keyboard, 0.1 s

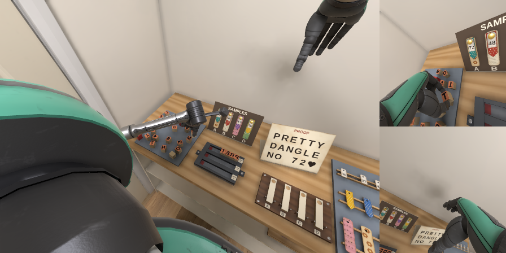R 281 165 376, 0 100 0, 60 0 80, 96, tips 15 -12 123, 21 106 124, 4 106 125, -13 107 122, -28 104 102. L 2 504 425, -2 100 -5, 19 -4 -98, 9, tips 15 -29 124, 15 -63 126, 7 -44 64, -10 -41 57, -22 -41 51. Base. Head 37 46. Camera 1389, -2 74 67, 100 3 0

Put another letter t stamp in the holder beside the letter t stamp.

L> d20 f1 s10 k2 e9 x9 middle 0 -1 -1 little 0 -1 -1
